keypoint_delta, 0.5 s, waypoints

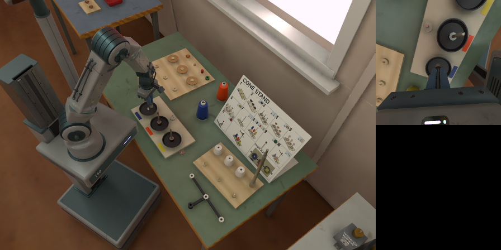R -194 1127 941, 0 100 0, -51 0 -86, 8. Base. Camera 1236, 0 82 58, 100 0 0

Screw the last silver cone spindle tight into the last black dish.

R477518514493499494505499505 B500500500
